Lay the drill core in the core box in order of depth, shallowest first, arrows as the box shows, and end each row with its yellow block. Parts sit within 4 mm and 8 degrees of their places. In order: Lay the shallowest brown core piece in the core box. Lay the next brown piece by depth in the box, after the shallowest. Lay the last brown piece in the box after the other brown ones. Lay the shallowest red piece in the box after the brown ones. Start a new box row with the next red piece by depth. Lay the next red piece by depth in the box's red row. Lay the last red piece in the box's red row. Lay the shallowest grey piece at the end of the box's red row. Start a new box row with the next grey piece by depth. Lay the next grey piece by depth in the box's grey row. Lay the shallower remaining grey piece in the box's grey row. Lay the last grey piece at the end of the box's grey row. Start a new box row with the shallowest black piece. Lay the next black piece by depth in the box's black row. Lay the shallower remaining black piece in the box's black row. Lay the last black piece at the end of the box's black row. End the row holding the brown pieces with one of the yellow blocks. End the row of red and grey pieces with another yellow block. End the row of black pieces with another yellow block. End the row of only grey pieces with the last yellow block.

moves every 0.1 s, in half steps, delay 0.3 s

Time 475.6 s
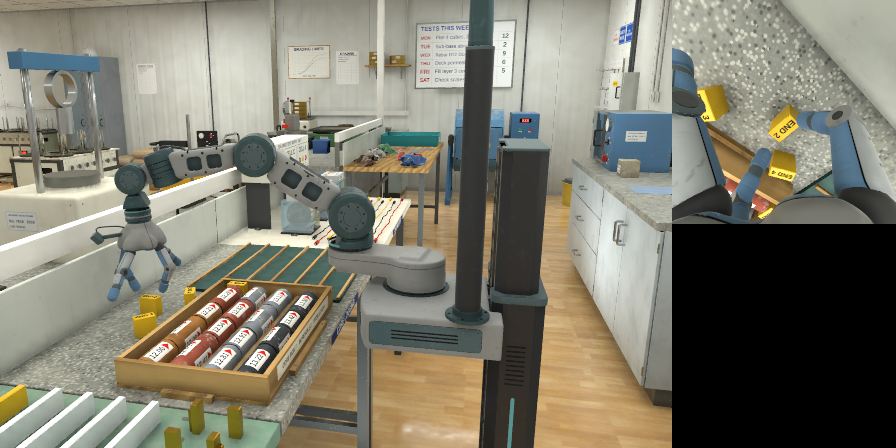C514 R384618568505600498530500595160t500374636i535500658m500628634r461500658e452540575

R500514500
hold
R500500500
hold
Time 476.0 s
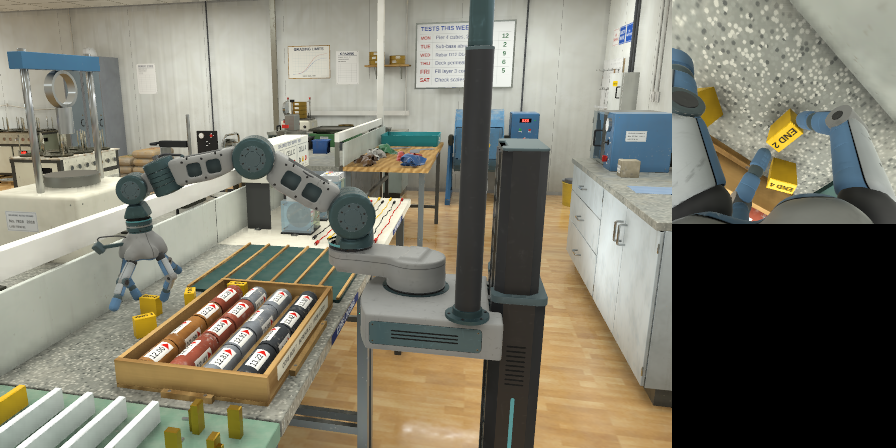C514 R385624568505600499529500596160t500374636i535500658m500628634r461500658e451542574

Ri492500500r508500501
hold
Rr509500500
Rr508500499
Ri494500498r512500497
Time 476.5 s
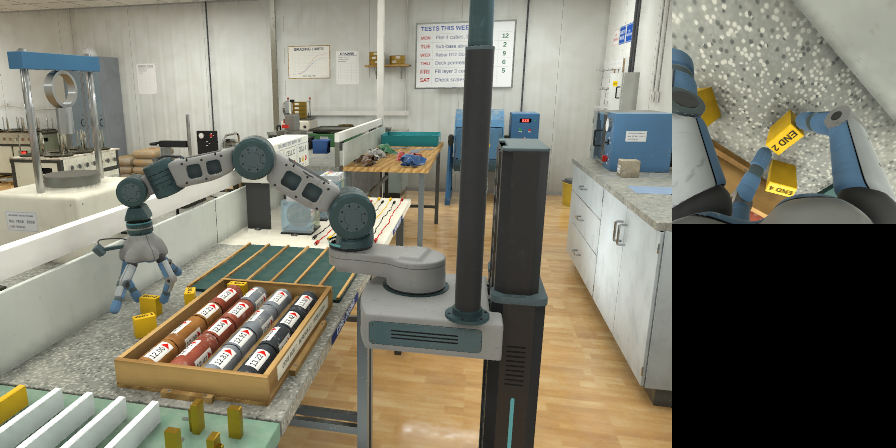C514 R385625568505600499529499596160t500374636i532500658m500628634r464500658e451542574

Ri491500497r513500497
Ri488500496r514500496
Ri485500494r515500494
Rr516500494
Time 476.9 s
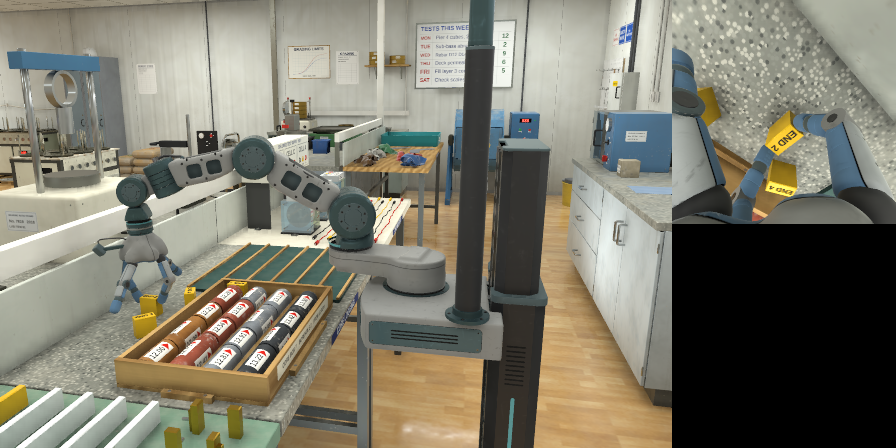C514 R385625568505600499529500596160t500374636i530500659m500628634r469500659e451542574

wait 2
R499486502
R499468502
R500440500
R503422500499492502500
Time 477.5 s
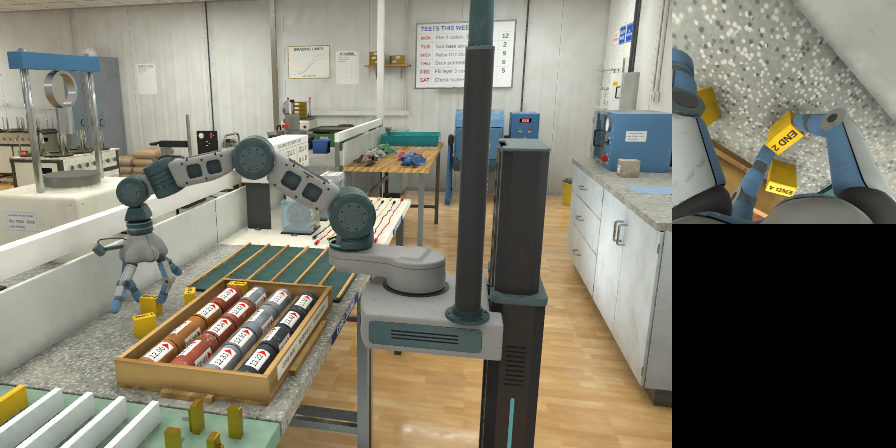C514 R385625568505600499529500596160t500374636i530500659m500628634r470500659e451542574

R523424507499462502500e530468515
R548440512496430502500e549458529
R562462516496414502500e561456533
R566480515497410503500e565458532
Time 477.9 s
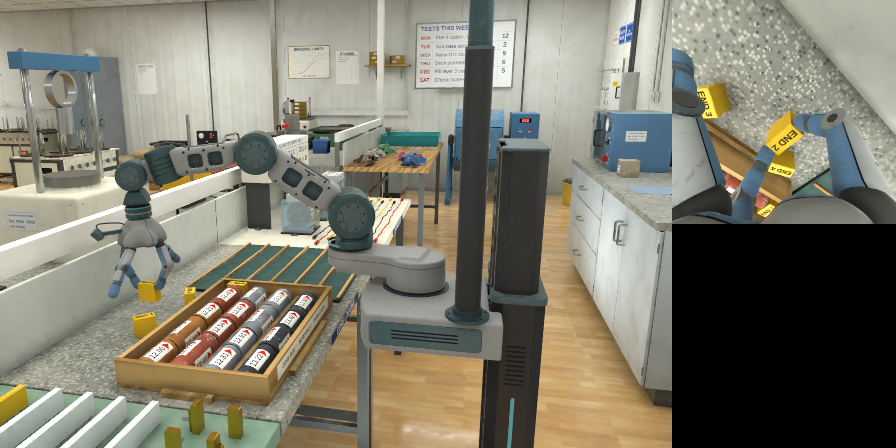C514 R385613568504600499527500596160t500374636i530500659m500628634r470500659e453538574

R568492513499410502500e565464529
R568496516499410502500
R566500515499408502500
R566500515499408502500
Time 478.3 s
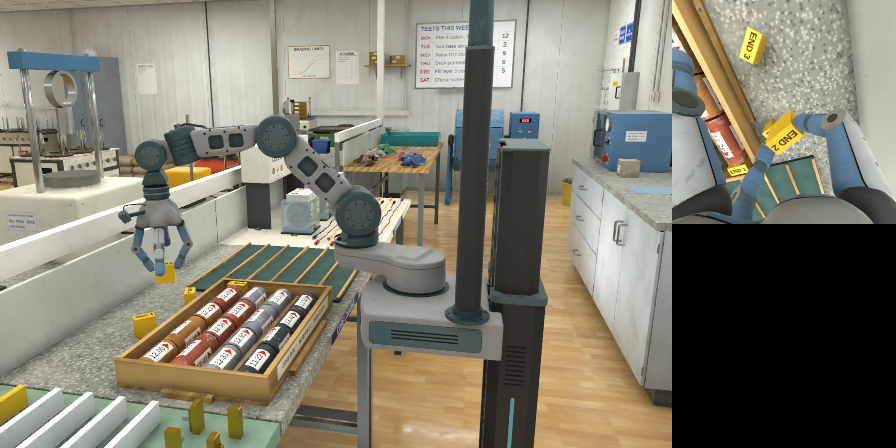C514 R394604570503600499477502597160t500374636i530500659m500628634r470500659e466529580

R566500515499408502500
R566500515502410501500
R568500513502410501500
R566498512502408501500
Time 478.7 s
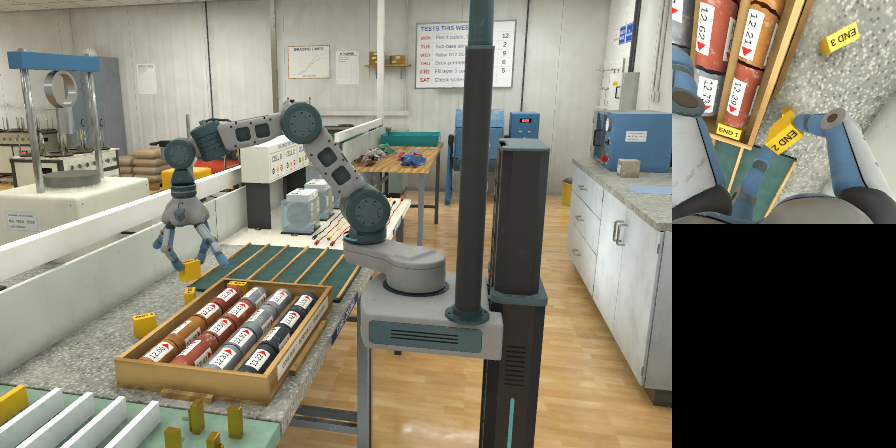C514 R409604573501600500421501561160t500374636i530500659m500628634r470500659e480522586

R566498515502408501500
R566500515502410501500
R566500515504410501500
R565502513504410501500
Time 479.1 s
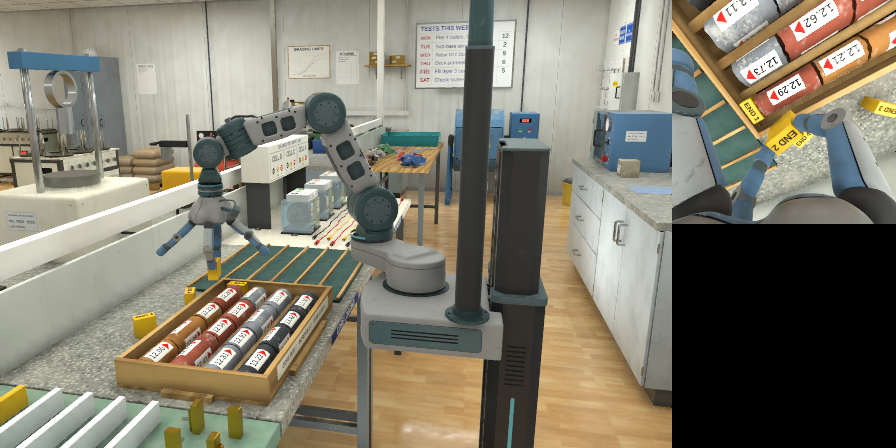C514 R425604576498600500401499489160t500374636i530500659m500628634r470500659e493517590

R565506513504410501500
R562512514504414501500
R549518510504434501500
R532522506503456500500
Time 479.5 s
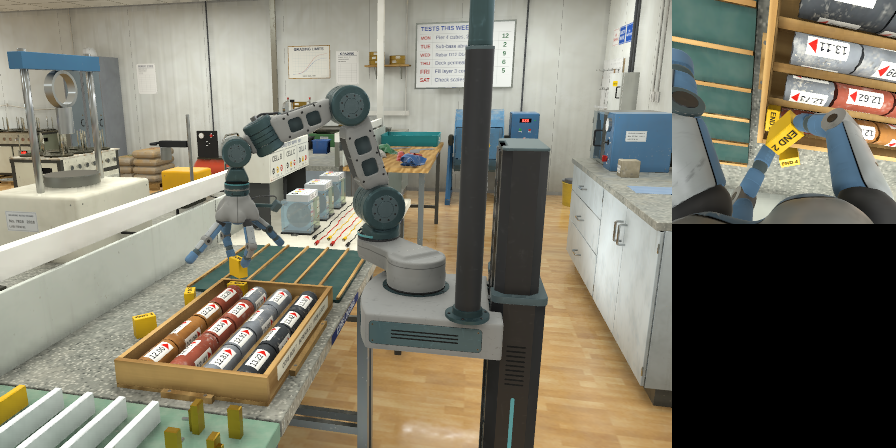C514 R438604579497600501424498435160t500374636i530500659m500628634r470500659e507513594

R516516503501478498500
hold
hold
hold
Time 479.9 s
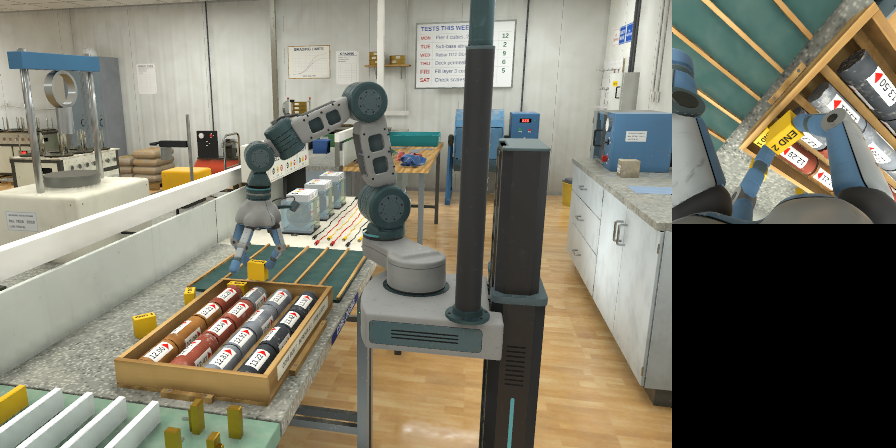C514 R450608581495600501473500404160t500374636i530500659m500628634r470500659e516511597

R498508499500500497500
R501518498500498497500
R501526498
R500528500
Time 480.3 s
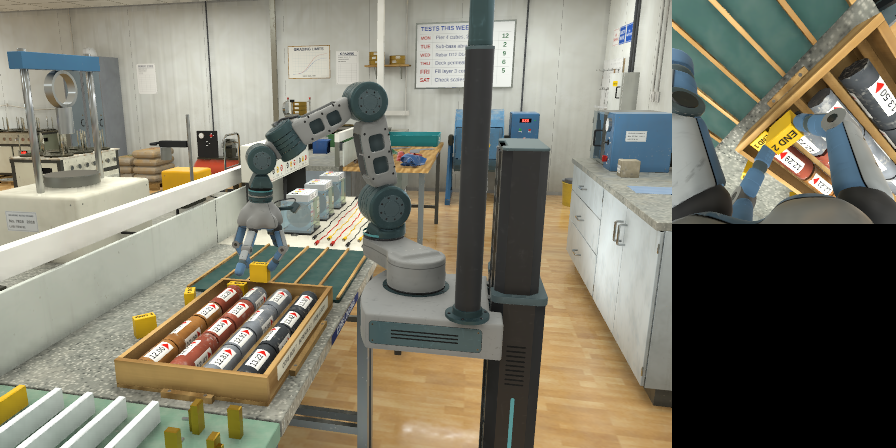C514 R451609582495600501476500403160t500374636i530500659m500628634r470500659e517511597

R500536500
R500544500
R500538500
R500526500e490512499
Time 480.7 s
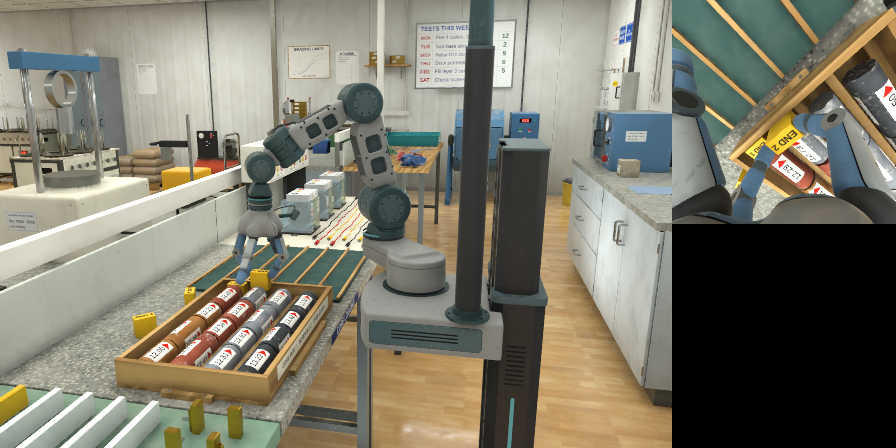C514 R451614581496600501477500403160t500374636i530500659m500628634r470500659e514512596

R500514500
hold
hold
Ri509500500r497500500
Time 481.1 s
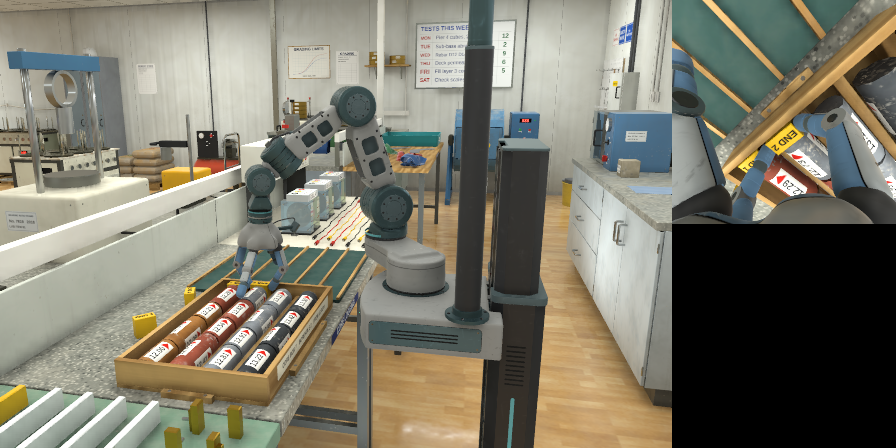C514 R451622581496600501477500403160t500374636i530500659m500628634r470500659e510514595

Ri508500499r495500500
Rr493500500
Ri507500499
Ri503500501r499500501
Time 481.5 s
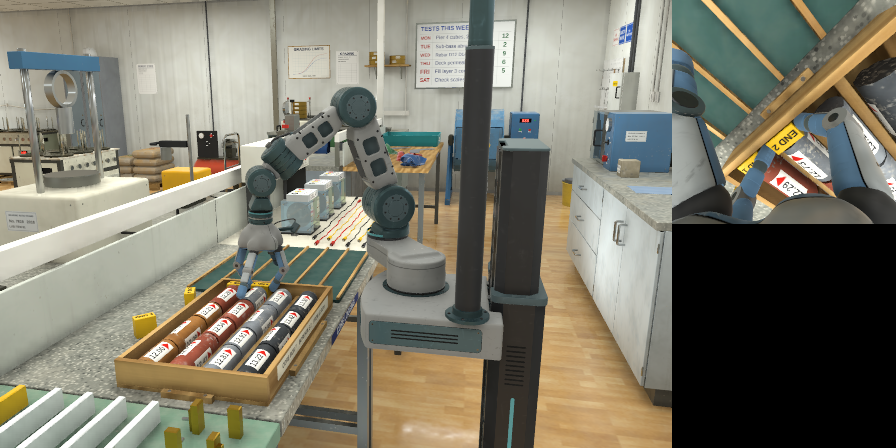C514 R451622581496600501477500403160t500374636i533500659m500628634r469500659e510514595

Ri501500501r501500501
Ri499500501r503500501
Rr504500501
Rr502500500
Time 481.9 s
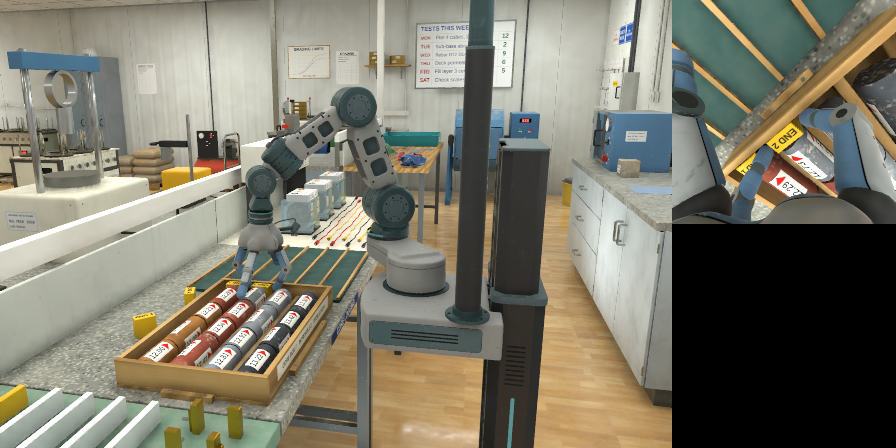C514 R451622581496600501477500403160t500374636i540500658m500628634r466500659e510514595

Rr499500499
Ri500500499r498500498
hold
R500498500r498500499
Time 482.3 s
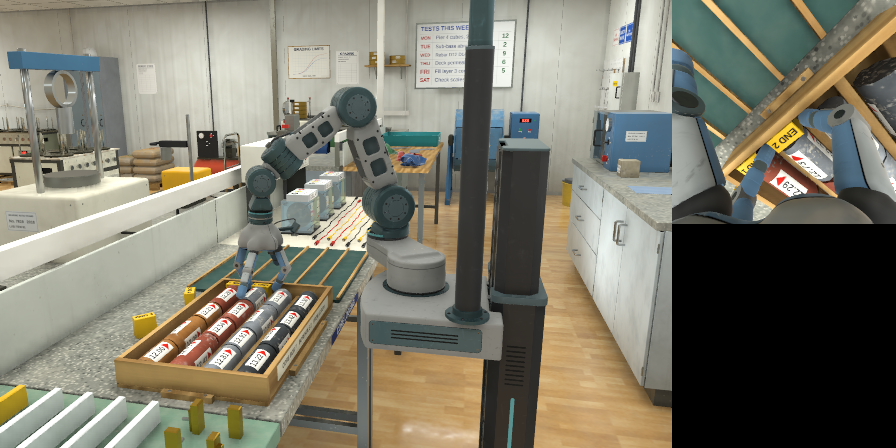C514 R451622581496600501477500403160t500374636i539500659m500628634r469500660e510514595

R500486500
R498470499500502500500
R491450498500508500500r499500500
R479442497501518498500
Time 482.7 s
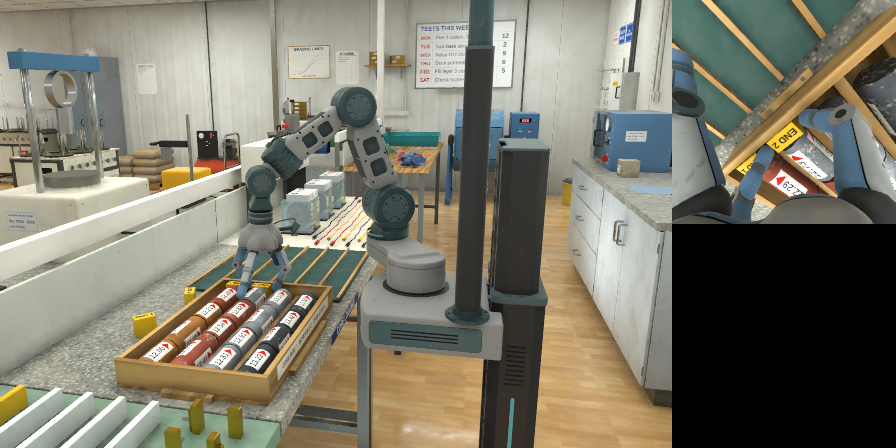C514 R451622581496600501477500403160t500374636i539500658m500628634r467500658e510514595

R447454497500540497500
R417474492500562497500
R398492490503574497500
R396498490503578497500
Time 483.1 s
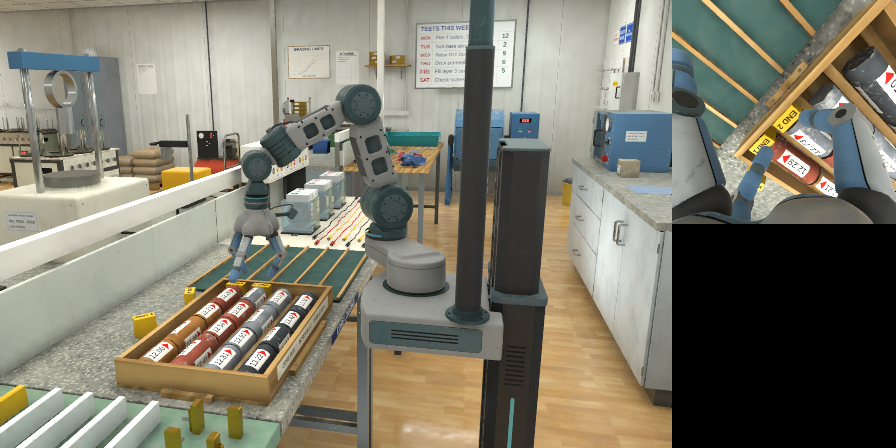C514 R447611581497600502467501406160t500374636i539500658m500628634r466500658e512513596

R397502491503578500500
R400508494503576500500
R410518492504568501500
R424528493504556501500
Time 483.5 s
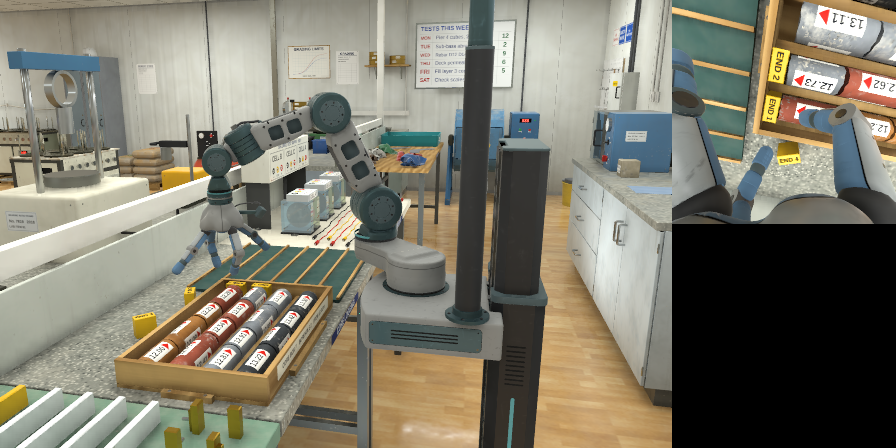C514 R429609579500600503427503432160t500374636i539500658m500628634r466500658e494517591

R451536495503536503500
R476538498500518503500
R493522499500506503500
hold
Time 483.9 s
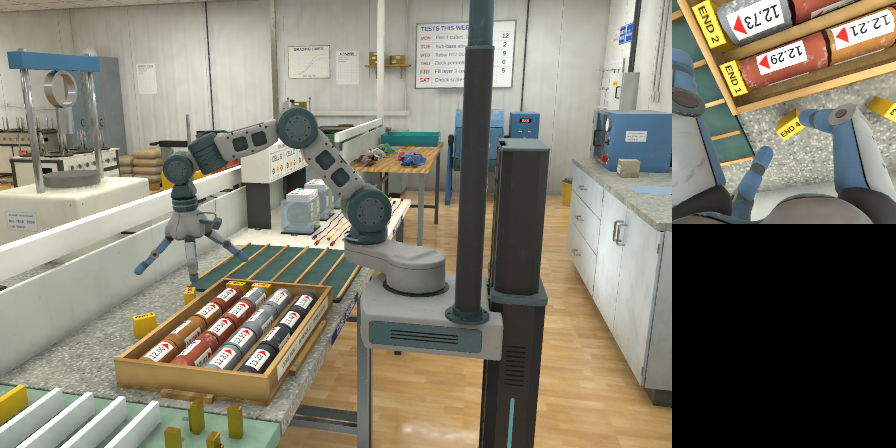C514 R410612578504600505403505476160t500374636i539500658m500628634r466500658e475525585

R500500500
R500500500500500500500
hold
R500500500
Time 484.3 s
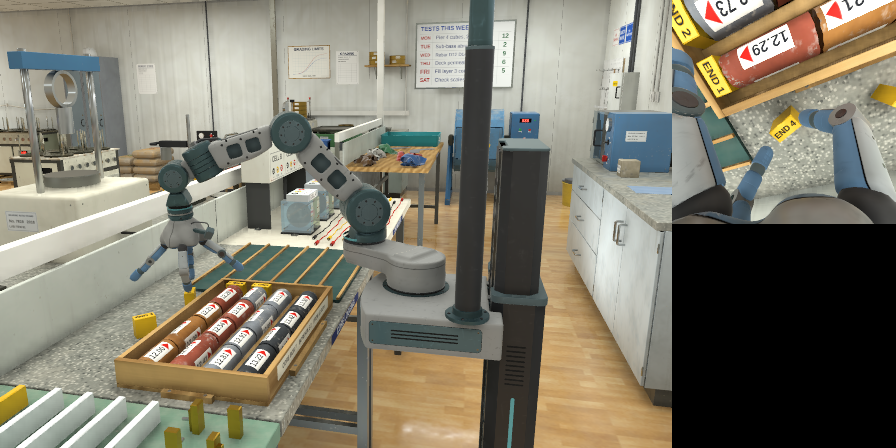C514 R407617578503600506401504484160t500374636i539500658m500628634r466500658e472528584

R500502500
R500516500
R500530500
R500534500
R499528502e499512504
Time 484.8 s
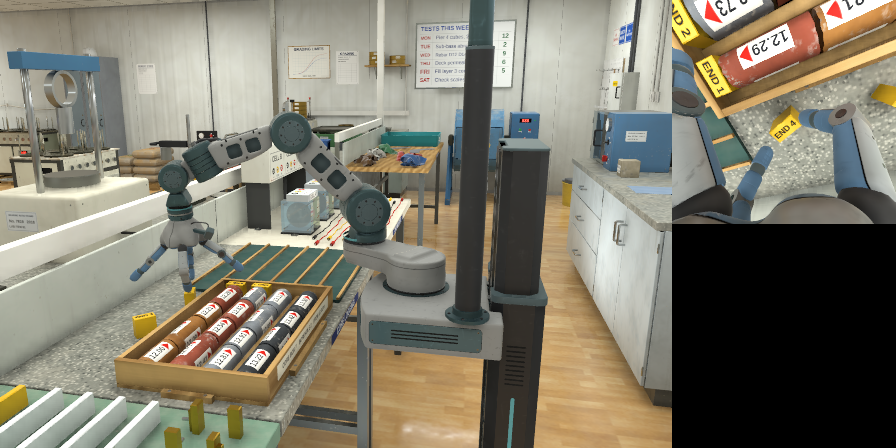C514 R406618578503600506401504484160t500374636i539500658m500628634r466500658e471528584

R500516500e497510503
Re502504501
hold
hold
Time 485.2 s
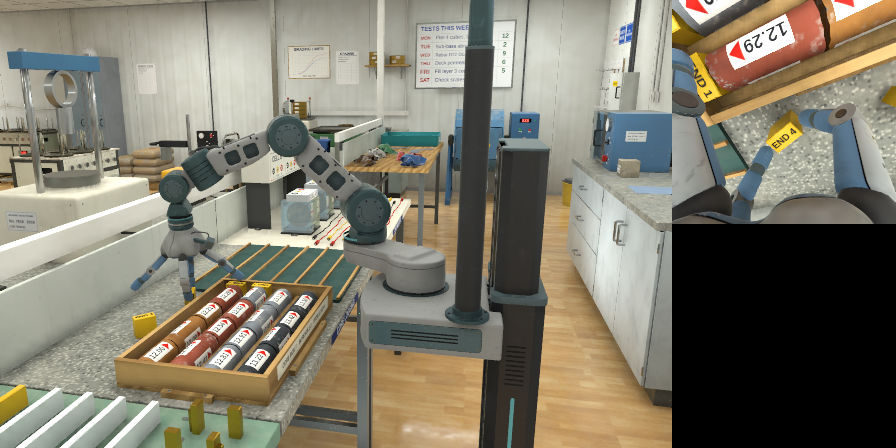C514 R406623578504600506401504484160t500374636i539500658m500628634r466500658e470530584

R500500500502500501500i491500501r508500500
R500500500
Ri491500500
Ri491500499r504500500
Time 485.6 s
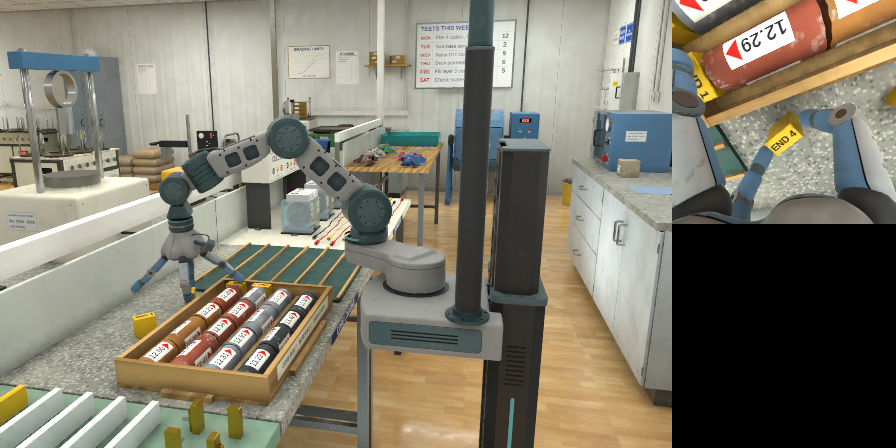C514 R406625578503600506401504484160t500374636i539500658m500628634r466500658e470531584

Ri487500497r507500498
Ri485500496r510500497
Ri484500494r513500495
Rr515500494
hold
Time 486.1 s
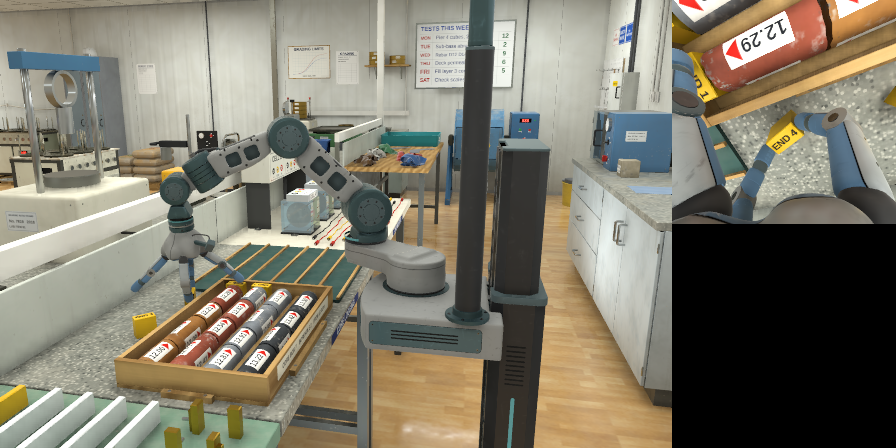C514 R406625578503600506401504484160t500374636i531500659m500628634r470500659e470531584

hold
R500488500
R498472499
R498448496
R504432495500504500500
R527426496499520502500
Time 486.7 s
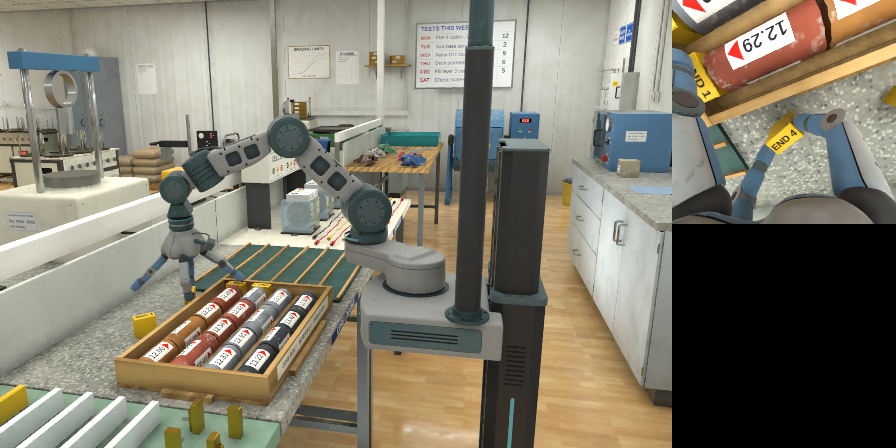C514 R406623578503600506401504484160t500374636i530500659m500628634r470500659e470531584

R554430496499542502500
R582452496499560502500
R598476497496572502500
R605492497496578502500
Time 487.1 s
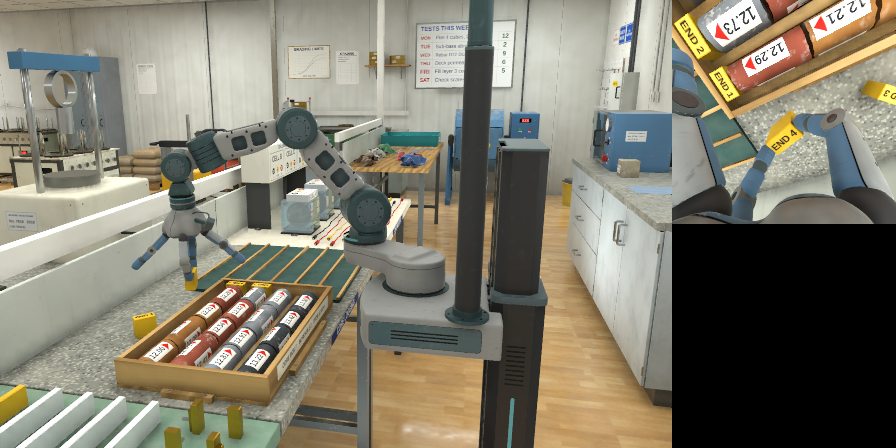C514 R408611577502600506401503490160t500374636i530500659m500628634r470500659e475525584

R608498497497580500500
R608500497496580499500
R608500497496580499500
R606500499497580497500
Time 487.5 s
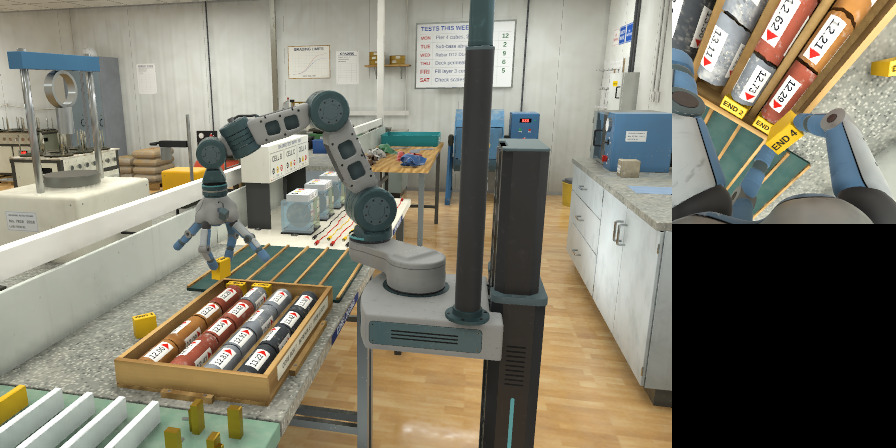C514 R430604576502600503411500546160t500374636i530500659m500628634r470500659e493516589

R608502497497580497500
R608502497497578495500
R606502499497578495500
R596508498497572495500
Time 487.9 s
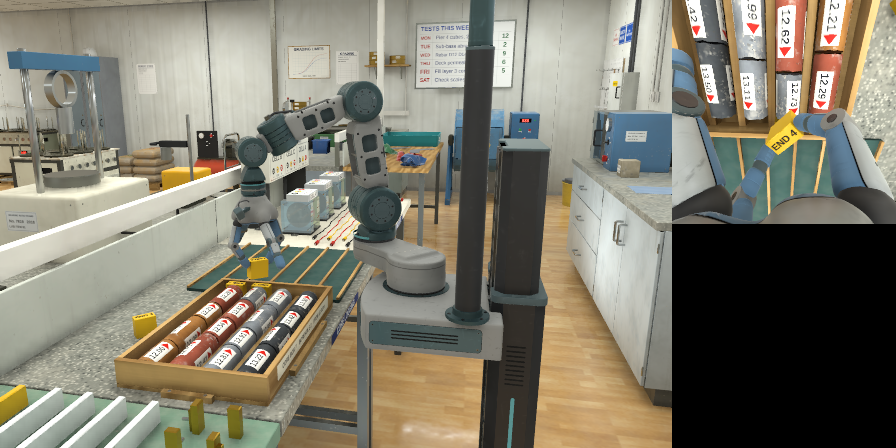C514 R453604575502600499453501588160t500374636i530500659m500628634r470500659e513511594

R585514499497562495500e562500532
R562520498498546496500
R541524498498530496500
R515518497
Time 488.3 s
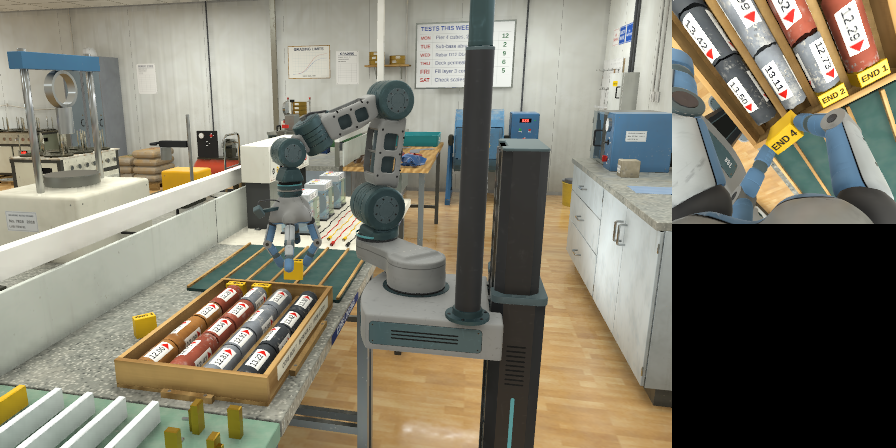C514 R472605574502600497500503600160t500374636i530500659m500628634r470500659e532511601

hold
R502500501500500500500
hold
hold
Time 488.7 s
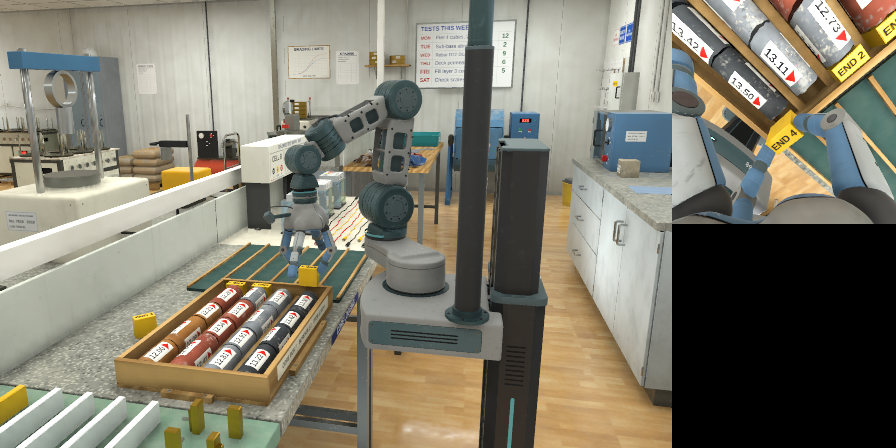C514 R482609574504600495524504597160t500374636i530500659m500628634r470500659e538510604

R501508498
R501516496497498500500
R500524497
R500530500
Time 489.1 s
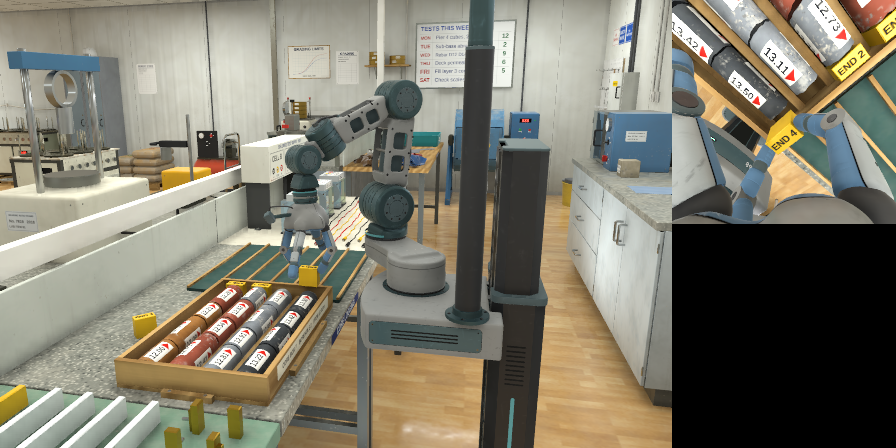C514 R482609574503600495524504597160t500374636i530500659m500628634r470500659e538510604

R500538500
R500542500e476500482
R500538500e480504483
R503528500e488506487
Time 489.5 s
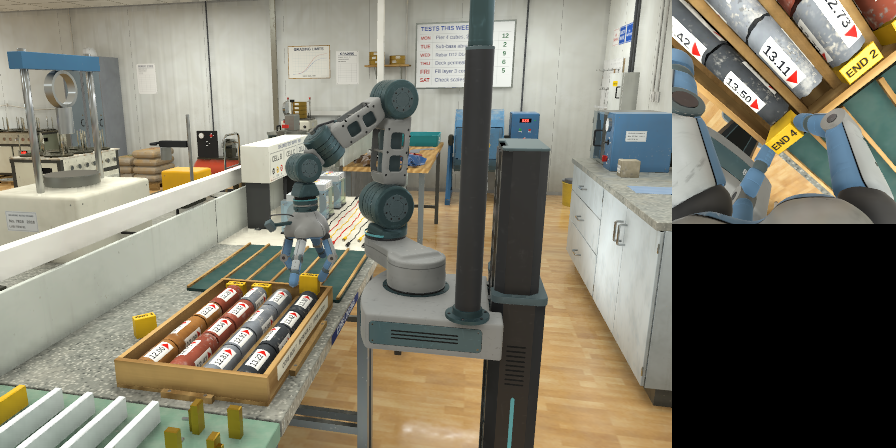C514 R482614573504600494523505597160t500374636i530500659m500628634r470500659e535510603

R497514500
Ri493500497r506500498
Ri490500496r508500497
Ri488500495r511500496
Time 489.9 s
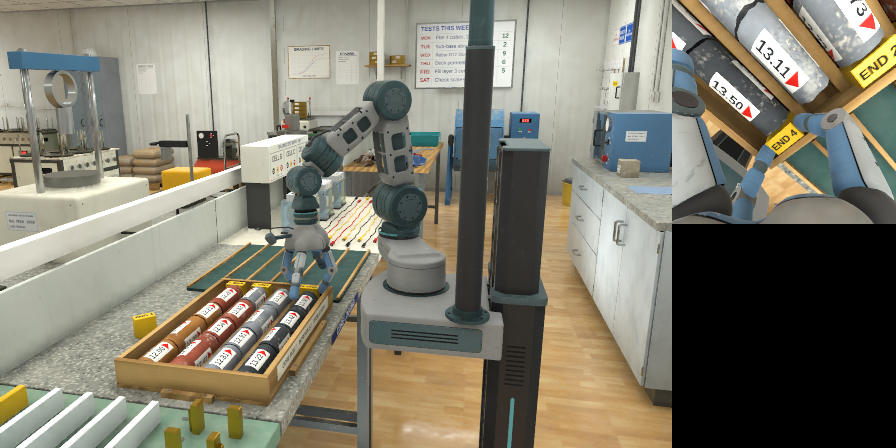C514 R482622573504600494523505597160t500374636i530500659m500628634r471500658e530511599

Ri502500498r505500498
Ri506500499r503500498
Ri506500498r501500498
Ri509500500r497500500
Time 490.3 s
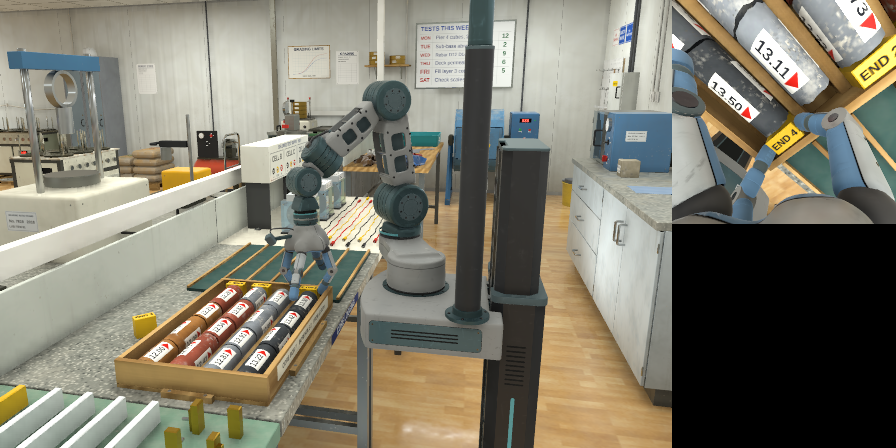C514 R482622573504600494524505597160t500374636i531500659m500628634r471500658e530511599

R498500499i509500501r494500501
Ri504500502r491500503
Ri499500501r490500503
hold
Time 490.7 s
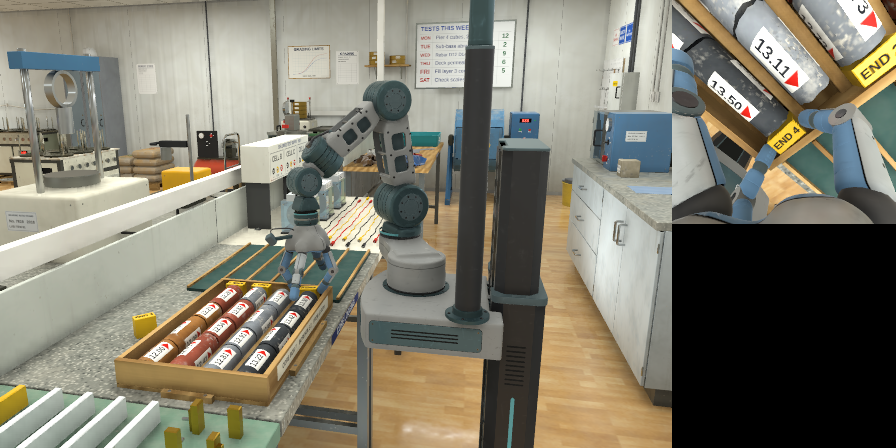C514 R482622574504600494524505597160t500374636i540500658m500628634r472500657e530511599

Rr491500503
hold
Ri499500500r492500503
hold
hold
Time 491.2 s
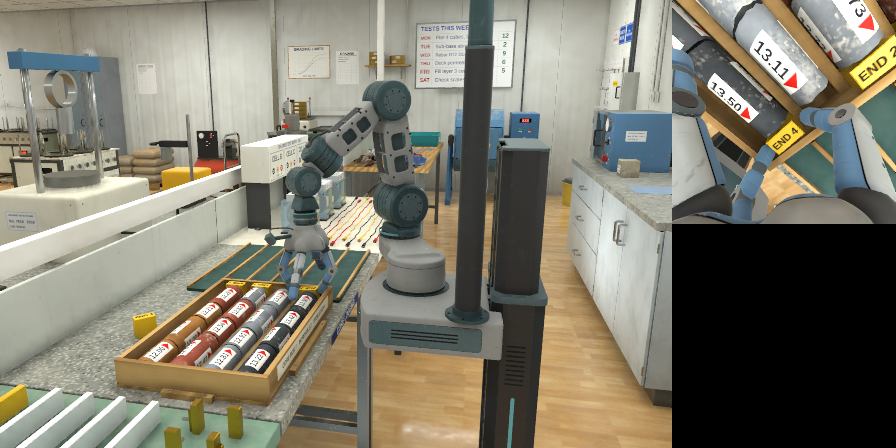C514 R481622574503600494524505597160t500374636i541500659m500628634r469500658e530511599

R503486500
R501468498r491500503
R488450495502496501500r493500502
R467442490502492501500r500500499
R437456478500484500500i500500499r504500498
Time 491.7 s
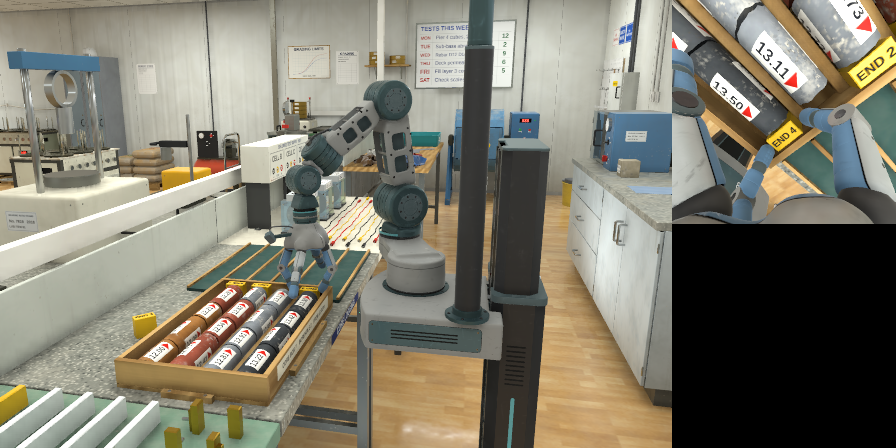C514 R481621574504600494523505597160t500374636i540500659m500628634r468500659e531511600

R412476467500478500500i501500499r505500498
R400492460502474501500r504500498
R399498458500472503500i501500499
R400500457500474503500
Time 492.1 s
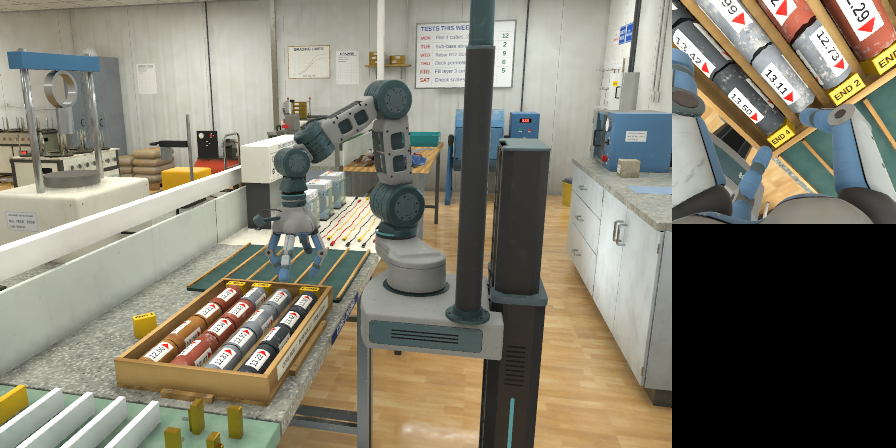C514 R475610571503600494517505598160t500374636i540500659m500628634r464500660e530510600

R399502458500474503500
R399502458500474503500
R400500460500474503500
R402500458499474504500
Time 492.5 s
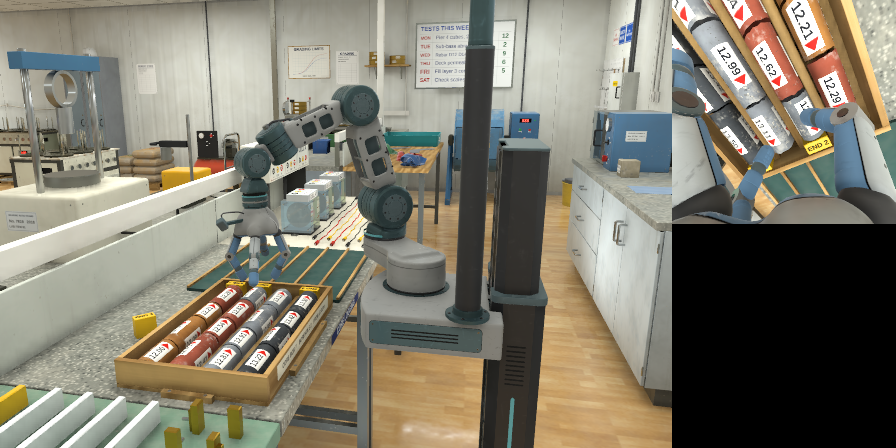C514 R451609562504600495495505600160t500374636i541500658m500628634r468500658e510513592

R400502457499474504500
R399500458500474503500
R399500458502474504500e420544455
R400502460502474504500e420552455
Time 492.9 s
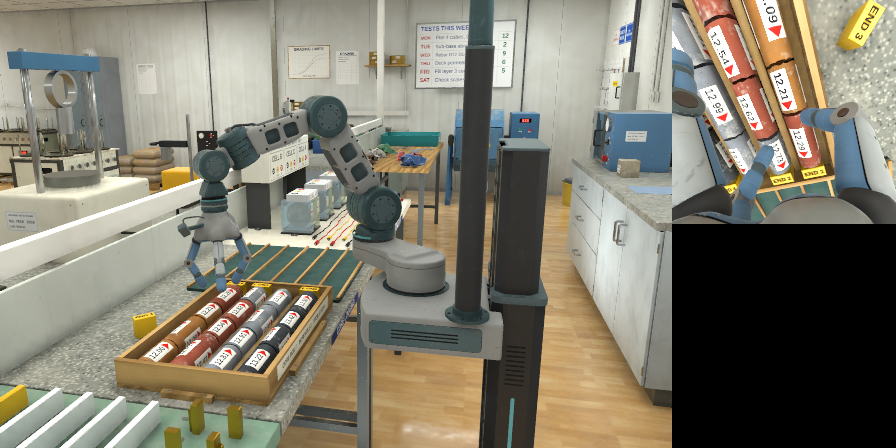C514 R429609553504600496476505597160t500374636i541500658m500628634r468500658e491519584

R403504459500474503500
R406516462500476503500
R416528465500478503500
R444538476500486503500
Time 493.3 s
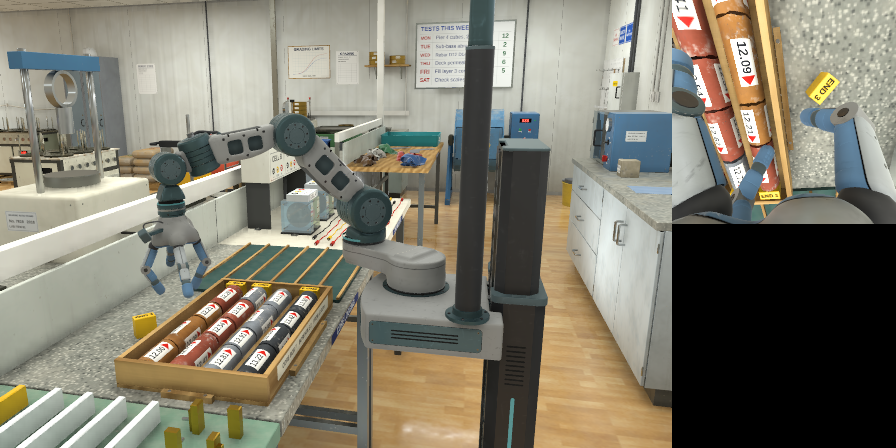C514 R407609545503600497457504590160t500374636i541500658m500628634r468500658e473529575

R471540488499494504500
R490524497
hold
R500500500500500500500
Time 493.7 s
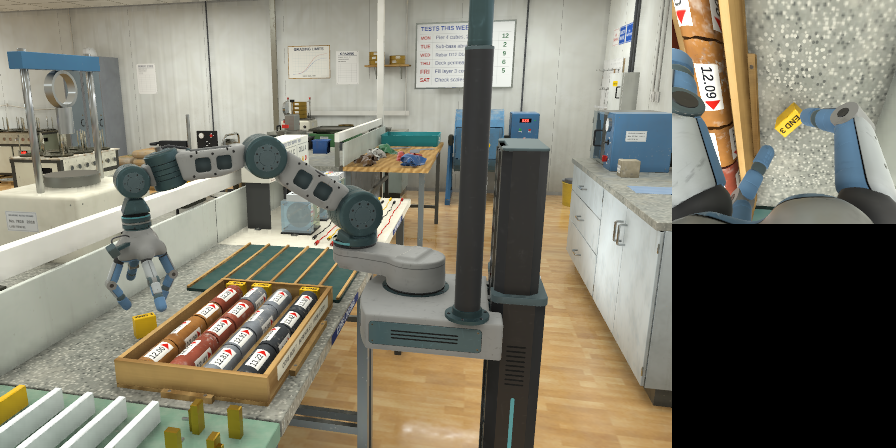C514 R392616538503600498445504584160t500374636i541500658m500628634r468500658e458540566

hold
hold
R499516502
R496530502
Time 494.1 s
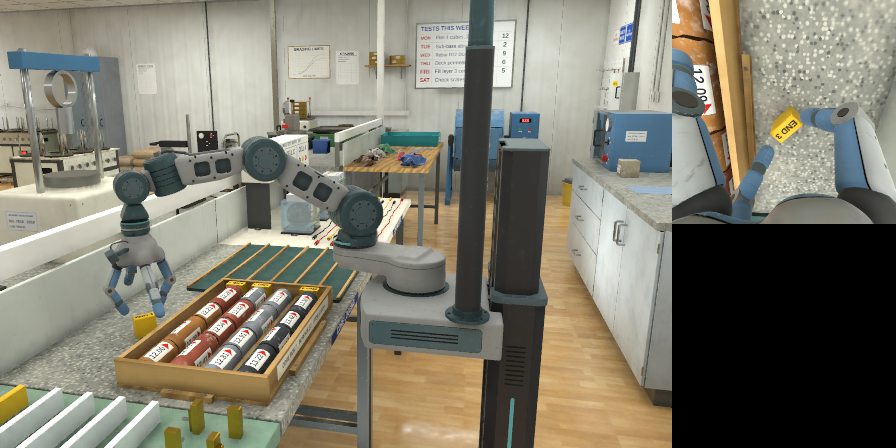C514 R392618538502600497445504583160t500374636i541500658m500628634r468500658e457541565

R497534500
R498526499499498502500
R500514500
hold
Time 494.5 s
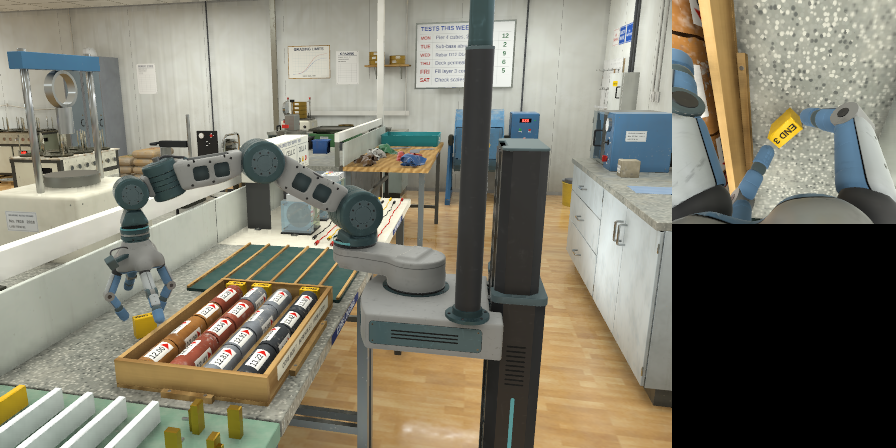C514 R391621538502600497445504583160t500374636i541500658m500628634r468500658e456543565

hold
hold
Ri492500501r506500500
hold
Ri492500501
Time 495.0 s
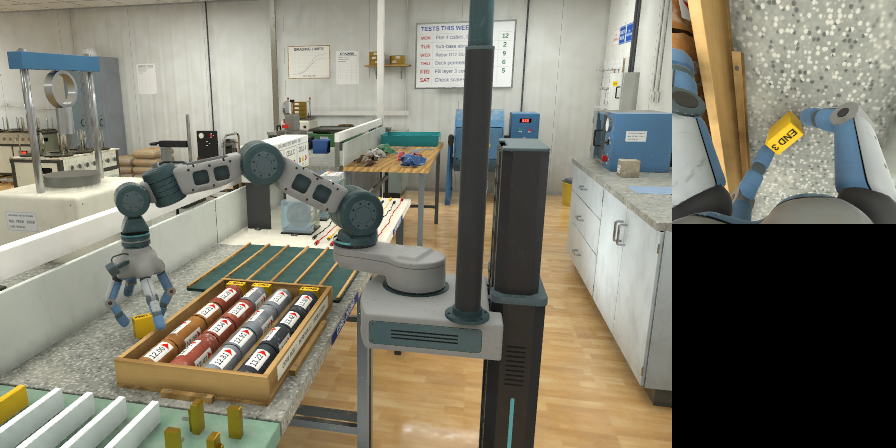C514 R391625538502600497444504583160t500374636i541500658m500628634r468500658e456544565

Ri490500500
Ri489500499r503500499
Ri488500498r505500498
Rr508500497
Ri491500497r511500495
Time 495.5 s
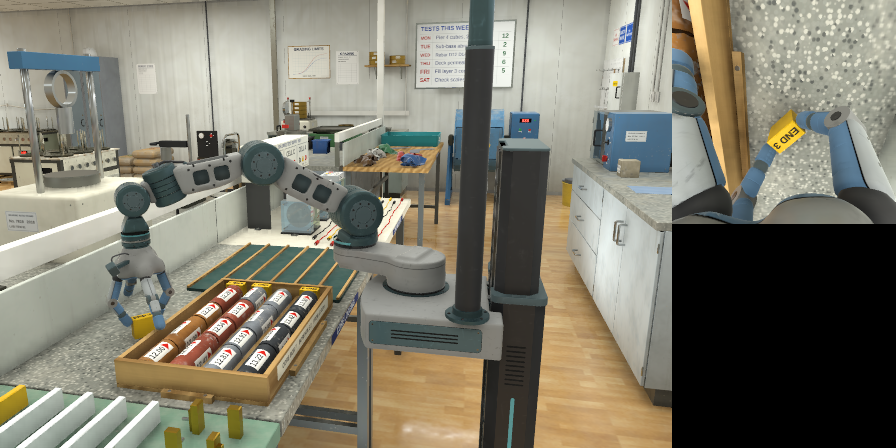C514 R391624538502600497444504583160t500374636i534500659m500628634r472500658e456544565

Rr513500495
Rr515500494
hold
hold
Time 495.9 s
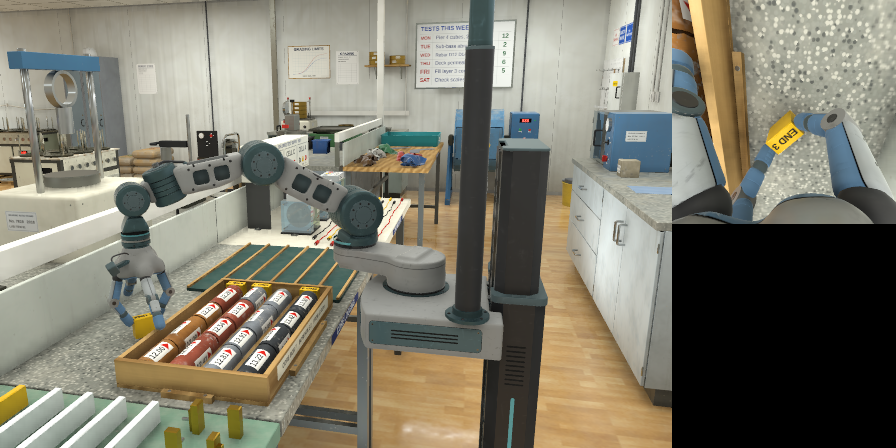C514 R391624538502600497444504583160t500374636i531500660m500628634r470500658e456544565

R500488500
R500470500
R500442503
R506422508500494500500e511476509
